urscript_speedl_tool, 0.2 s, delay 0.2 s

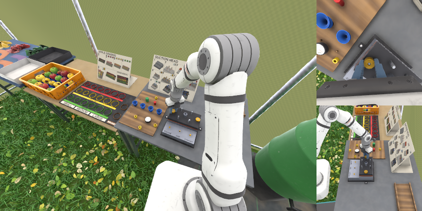R 103 632 486, 0 100 0, 94 0 35, 27. Base. Camera 737, 0 76 64, 100 0 0

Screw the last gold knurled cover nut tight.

speedl(in_tool([0.000, 0.000, 0.000, 0.00, 0.00, -0.02]), a=5)
rq_move(160)
set_base([0.000, 0.000, 0.00])
